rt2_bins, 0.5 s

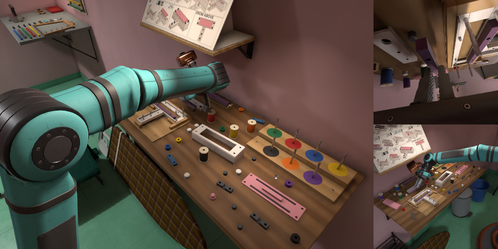R 750 296 60, 2 73 -68, -100 2 0, 11. Camera 214 -334 588, 51 59 -63, 74 -67 -3

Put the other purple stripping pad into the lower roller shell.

0 107 139 122 127 128 125 237
